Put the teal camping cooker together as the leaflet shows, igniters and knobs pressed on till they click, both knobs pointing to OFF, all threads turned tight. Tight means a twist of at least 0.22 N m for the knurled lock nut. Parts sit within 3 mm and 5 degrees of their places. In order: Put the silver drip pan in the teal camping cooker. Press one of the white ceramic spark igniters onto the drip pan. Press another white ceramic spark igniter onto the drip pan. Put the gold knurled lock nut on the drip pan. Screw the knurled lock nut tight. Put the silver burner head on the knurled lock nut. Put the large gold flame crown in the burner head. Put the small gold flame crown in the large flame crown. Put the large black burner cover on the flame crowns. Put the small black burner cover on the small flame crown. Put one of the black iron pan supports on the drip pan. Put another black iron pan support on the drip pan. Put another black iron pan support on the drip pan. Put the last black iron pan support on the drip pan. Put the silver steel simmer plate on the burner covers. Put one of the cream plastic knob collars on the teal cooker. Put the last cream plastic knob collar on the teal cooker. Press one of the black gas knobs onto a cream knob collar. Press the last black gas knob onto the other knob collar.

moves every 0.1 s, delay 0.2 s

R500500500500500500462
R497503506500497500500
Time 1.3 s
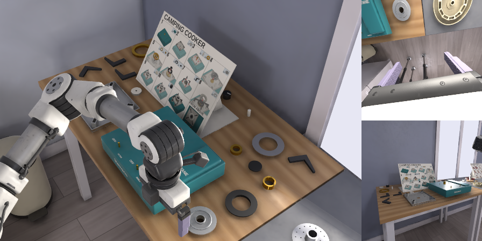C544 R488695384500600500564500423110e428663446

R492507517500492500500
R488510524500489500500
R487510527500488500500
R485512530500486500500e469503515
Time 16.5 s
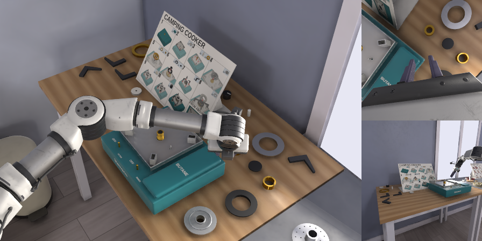C544 R532740469505589545599500489034e439679443

hold
B507500502
B518500505
B532500508
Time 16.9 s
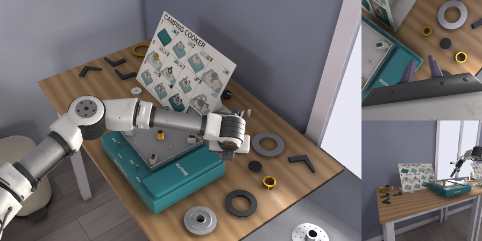C544 R532740469505589545599500488034e439679443

B544500511
B554500513
B561500515
B565500516
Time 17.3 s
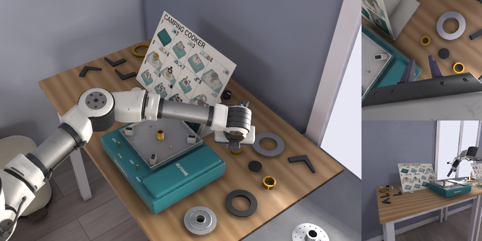C544 R539739483504589545600500491034e449679457

B566501517
B564501517
B559501515
B552500513
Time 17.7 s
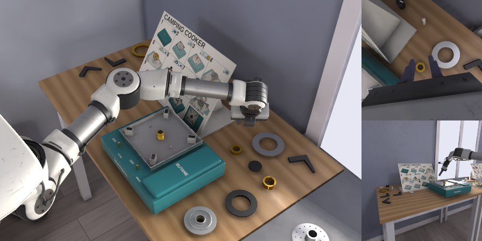C544 R553740510502589545600500496034e464679480

B542500511
B530500508
B517500504
hold
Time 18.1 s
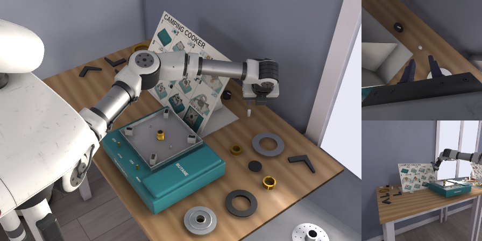C544 R561740529500589545600500499034e471679494

R500498499
hold
hold
hold
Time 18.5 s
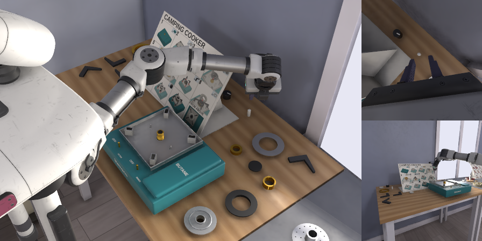C544 R563740533500589545600500500034e474679497

hold
hold
R502511500501504500500
R503524501502508500500
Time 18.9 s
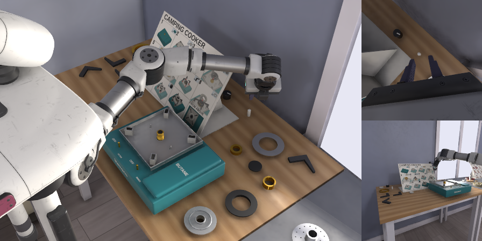C544 R563739533500589545600500500034e474679497

R499533506503510500500
R494532511503511500500
R490524515502508500500
R490513516501505499500
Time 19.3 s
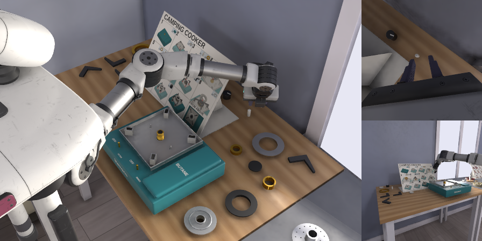C544 R563749535505588548599500489034e472682499

R493504511
R497501504
R500500500
hold
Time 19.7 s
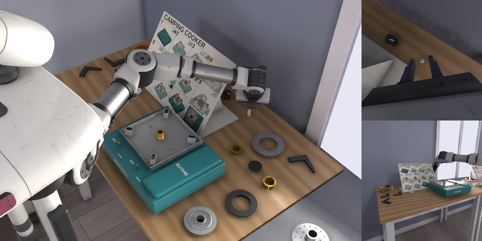C544 R560754540509587549598500482034e467685502

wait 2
R500506503
R499512505501500501500
R499517504
R500517502
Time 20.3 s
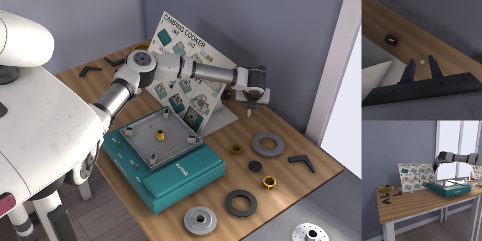C544 R559756541509587549598500483034e467685502

R500516501
R500514500
R500509500
hold
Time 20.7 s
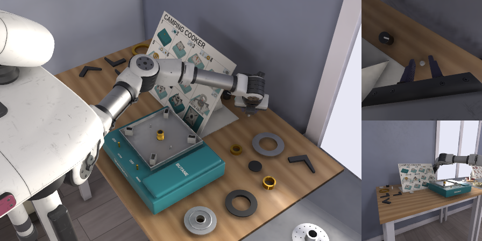C544 R559763542508586550598501483034e468690502

hold
R500500500500500500466
hold
hold
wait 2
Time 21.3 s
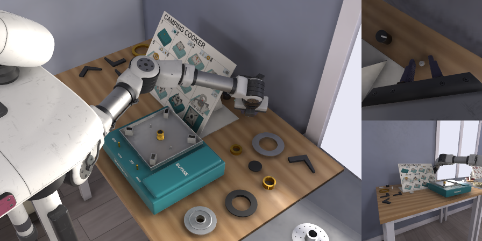C544 R559764542508586550598501483027e468690501

hold
hold
hold
R501489499
R503479496
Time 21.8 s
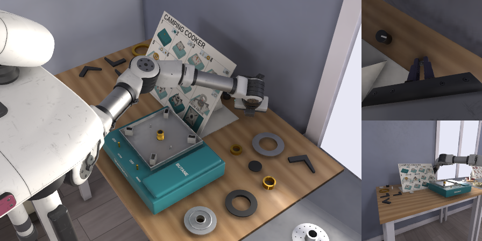C544 R559764542508586550598501483011e468690501

R510480485
R516486475
R513475479500499500500
R502457489
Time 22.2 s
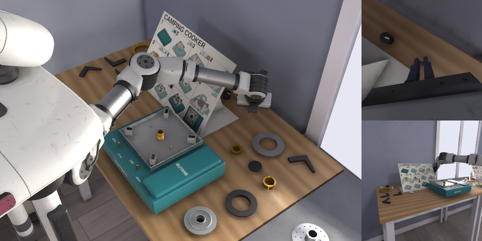C544 R562758538508587549598500482011e469687501

R487449491500497500500
R476453485500495500500
R466466478499493500500
R457478473499492500500e468479509
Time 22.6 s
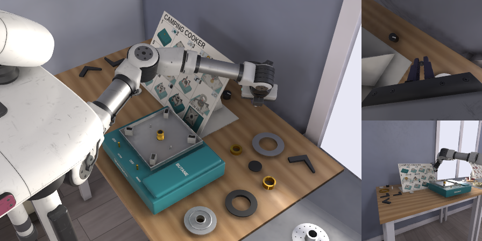C544 R561741532507586550599500485011e469678500

R452490471500491500500
R451497470499490500500
R450500469499490501500
R450501469499490501500
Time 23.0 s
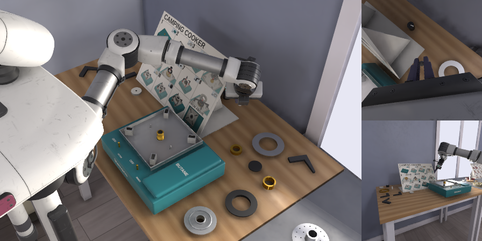C544 R541733518502586550600499498011e453667503

R450501468499490501500
R450501468499490500500
R450500468499490500500
R450501469499489500500
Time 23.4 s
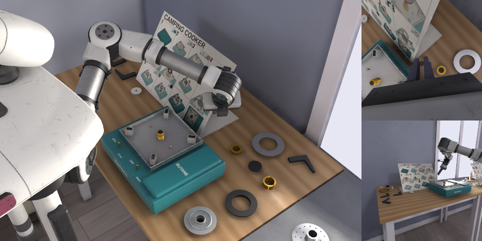C544 R521733505494587550599500512011e442661504

R451502469499489501500e478495501
R451503469499490501500e479497500
R455507470499491500500
R460511474500492500500
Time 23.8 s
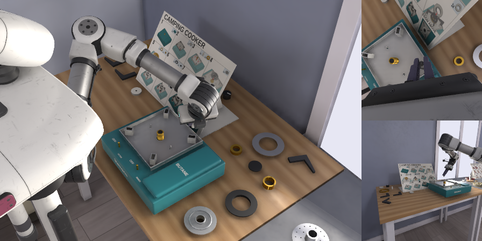C544 R501733492487587548597500526011e432659504

R471516481500494501500
R483518489499496501500
R493512495499498500500
R497505498
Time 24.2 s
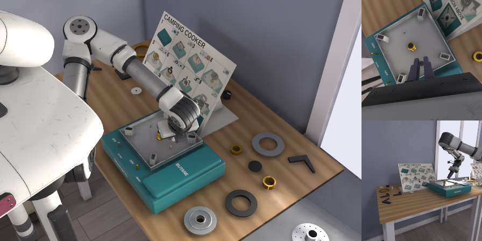C544 R489738484483587547594500533011e428658504

hold
hold
R500502500
R499504501500500501500
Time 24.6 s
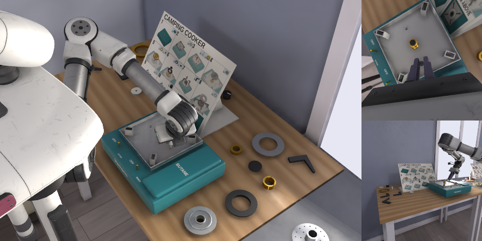C544 R488740483483587546594500534011e428660505

R499507501
R500508501
R500509500
R500508499
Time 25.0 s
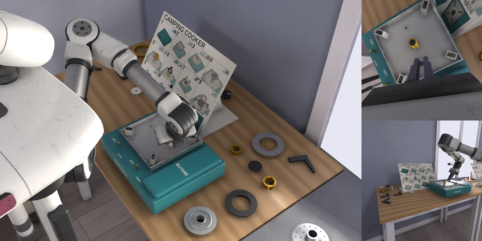C544 R487742483482587546594501534011e429661505

R500506499
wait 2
R500501499
R500497499
R500492499
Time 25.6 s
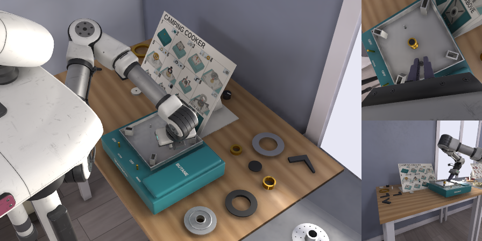C544 R487743483482586548594501534011e430661505

R500490500
R500493500
hold
hold
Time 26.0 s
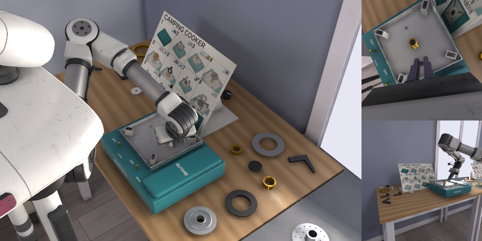C544 R487741483482587546594501534011e428660505

hold
R500502501501500500500
R500505502
R500507501
R500508500
